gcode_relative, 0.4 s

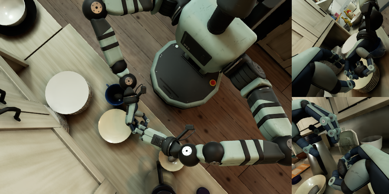R 494 96 142, -7 95 -30, 98 13 17, 7, tips 15 25 91, 15 50 91, 5 38 54, -8 36 48. L 493 106 199, 13 -31 -94, -41 85 -34, 40, tips 12 -14 105, 20 -66 106, 5 -66 106, -8 -34 55. Camera 475 94 1048, -8 -10 -99, -73 68 -1

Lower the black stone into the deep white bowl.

T1 G91 G1 X0.7 Y0.1 Z1.5 A1.2 B-0.8 C0.9 S0.0
T2 G91 G1 X0.0 Y-2.9 Z-2.7 A-0.3 B-0.8 C-2.0 S39.9
